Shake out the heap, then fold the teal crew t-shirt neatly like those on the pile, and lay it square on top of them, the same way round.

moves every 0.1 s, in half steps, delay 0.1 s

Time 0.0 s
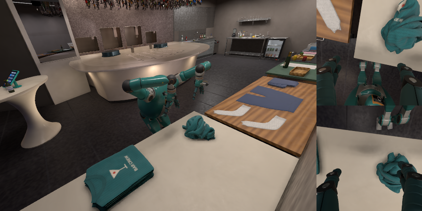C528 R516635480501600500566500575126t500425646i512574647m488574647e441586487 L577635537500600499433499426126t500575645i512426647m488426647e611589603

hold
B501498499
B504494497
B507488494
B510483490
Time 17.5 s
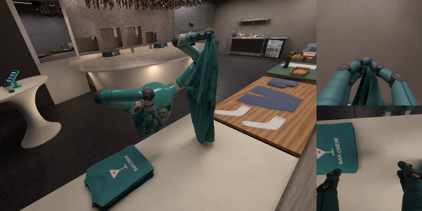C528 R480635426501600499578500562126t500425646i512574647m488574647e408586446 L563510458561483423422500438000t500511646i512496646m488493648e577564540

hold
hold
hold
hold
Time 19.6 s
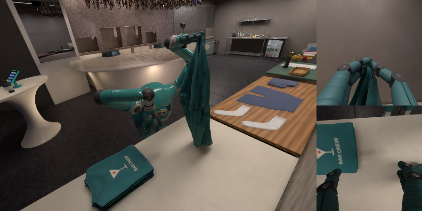C528 R480635426501600499578500562126t500425646i512574647m488574647e408586446 L542511433550483415414500449000t500511646i512496646m488493647e557564524

L447502431498516499500
L452504431498520499500
L460508437502522501500
L482520457511514505500
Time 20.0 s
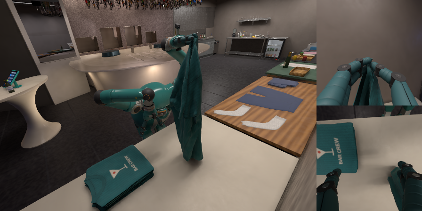C528 R480635426501600499578500562126t500425646i512574647m488574647e408586446 L531512418539483409408500461000t500511646i512497646m488493647e545567518

L501536478520504509500
L511558490524498510500
L513576490524496510500
L514586489524494510500
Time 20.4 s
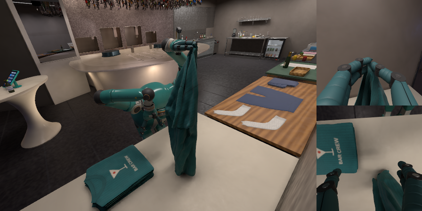C528 R480635427501600499578500562126t500425646i512574647m488574647e408586446 L532524414539501408408499461000t500510646i512497646m488493647e545569515

L511588490522494510500
L508588492522494510500
L509586495522494510500
L508586497524494510500
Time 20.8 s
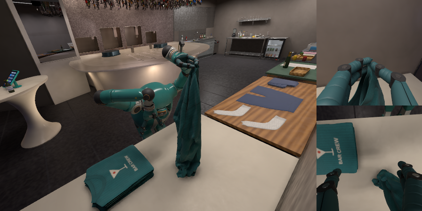C528 R480635426501600499578500562126t500425646i512574647m488574647e408586446 L534543412542518411410500457000t500510646i512497646m488493647e550573512

L504586500523494512500
L506586507520494513500
L511586514520494513500
L519582521521492512500
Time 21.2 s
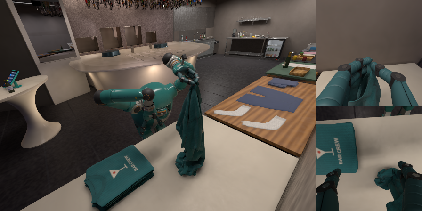C528 R480635426501600499578500562126t500425646i512574647m488574647e408586446 L536563414544536418412499453000t500510646i512497646m488493647e555578510

L521578527519492511500
L523576532519494513500
L528576536519494513500e549532498
L531572538519494513500
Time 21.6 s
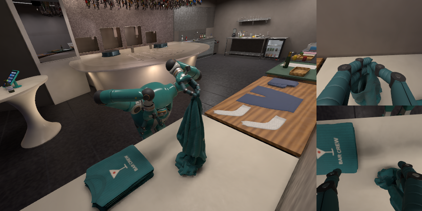C528 R480635426501600499578500562126t500425646i512574647m488574647e408586446 L542580421544551426414498448000t500510646i512497646m488493647e566584510

L531570538519494513500
L532568541517494512500
L533568543517494510500e549514522
L534566546517494510500e545498531
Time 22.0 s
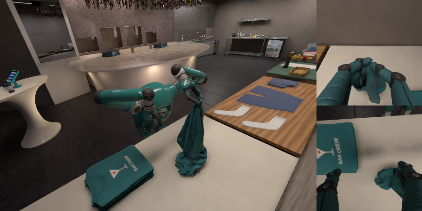C528 R480635426501600499578500562126t500425646i512574647m488574647e408586446 L549596430542563435417498444000t500510646i512497646m488493647e577589512

L534566546517494512500e546500534
L534566546519494513500e544502535
L535566544519494513500e542506534
L535566544519494513500e542516529
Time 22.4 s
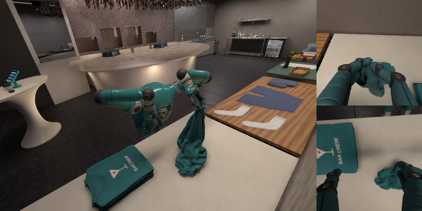C528 R480635426501600499578500562126t500425646i512574647m488574647e408586446 L557611440539574445420499440000t500510645i512497646m488493647e587590520

L534566546519494513500t500473484
L534568546517494512500
L534568546517496512500
L534566546515496511500
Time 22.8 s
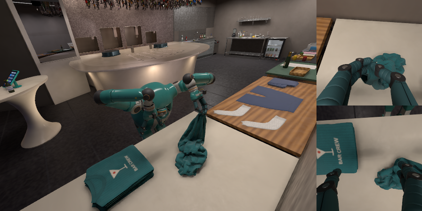C528 R480635426501600499578500562126t500425646i512574647m488574647e408586446 L564626450534583457422499437000t500510645i512498646m488493647e596596526

L534564548514496513500
L535564550514494513500
L537562551514494513500
L537562551512496512500
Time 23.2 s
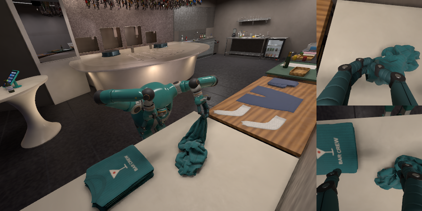C528 R480635426501600499578500562126t500425646i512574647m488574647e408586446 L572640461528590467425499434000t500509645i512498646m488493647e605604534

L536560553512496512500
L535560555515496511500
L537560556515496511500
L537560556514496513500e523520556
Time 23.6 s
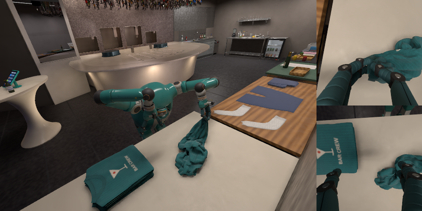C528 R480635426501600499578500562126t500425646i512574647m488574647e408586446 L580654473521595476427499432000t500509645i512498646m488493647e612611545

L537560556514494513500
L538560554512494512500
L536564553512496512500
L536562553514496513500
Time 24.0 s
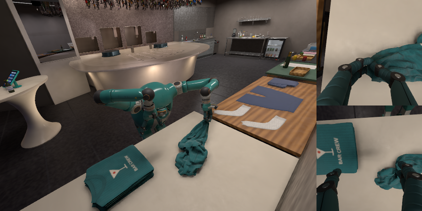C528 R480635426501600499578500562126t500425646i512574647m488574647e408586446 L587667485513598486429499429000t500509645i512498646m488493647e617616558

L535562555514496513500
L536564553514496513500
L533564549512498512500
L527550538509500510500
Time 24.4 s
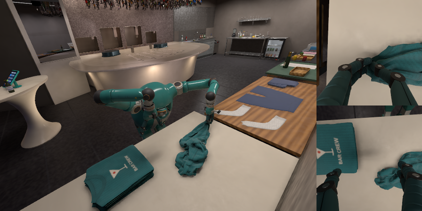C528 R480635426501600499578500562126t500425646i512574647m488574647e408586446 L595681497503600497431500427000t500509645i512498646m488493647e618621569

L517534525508500508500
L510518513
hold
hold
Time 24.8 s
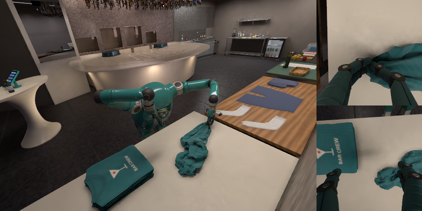C528 R480635426501600499578500562126t500425646i512574647m488574647e408586446 L597686500500600500431500427000t500509645i512498646m488493647e619623572

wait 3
R500500500500502500500
R499500502501504498500
R498498504501506498500
R500498504501508498500
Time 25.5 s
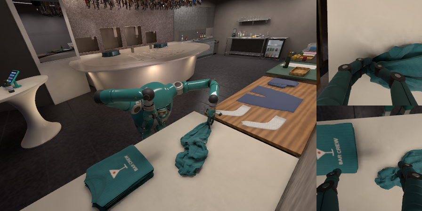C528 R480635427501600500580499560126t500425646i512574647m488574647e407586446 L597686500500600500431500427000t500509645i512498646m488493647e619623572

R499496506502510496500
R499496508502514495500e490502507
R499496508502516495500e490500509
R500494511502518495500e489500506
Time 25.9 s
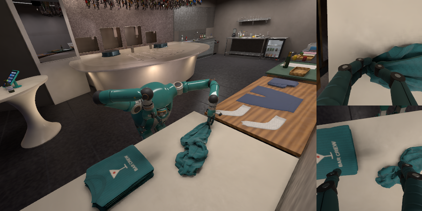C528 R479634428504600501585496553126t500425646i512574647m488574647e405586448 L597686500500600500431500427000t500509645i512498646m488493647e619623572

R500494511505520493500e489502504
R499496513505524493500e487504505
R500496515507526494500e485508504
R501494518508526492500e485508504
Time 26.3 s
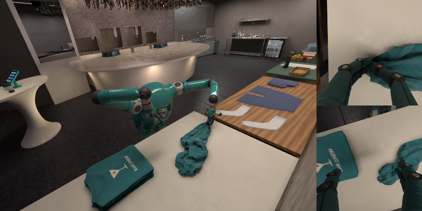C528 R480633431509600503592490538126t500425646i512574647m488574647e403587448 L597686500500600500431500427000t500509645i512498646m488493647e619623572

R501494518508528491500e482508505
R502494521510530491500e481510505
R502494521512532492500e483512504
R503494523515532491500e483512504
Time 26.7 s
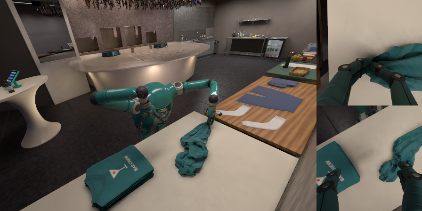C528 R480632435517598507597482516126t500425646i512574647m488574647e399590449 L597686500500600500431500427000t500509645i512498646m488493647e619623572

R506494527515534491500e481514503
R507494529517534492500e482514501
R506494531521534492500e485518500
R508492532523536493500e486518498
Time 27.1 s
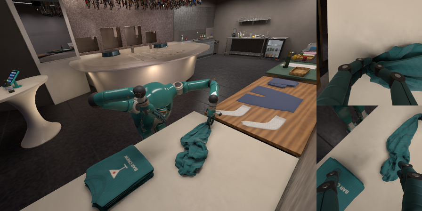C528 R481630441526596513596475489126t500425646i512574647m488574647e395593450 L597686500500600500431500427000t500509645i512498646m488493647e619623572

R511492535524536495500e490520493
R511490540526534496500e489518495
R511490540528534497500e489520495
R512490542529534498500e492522492
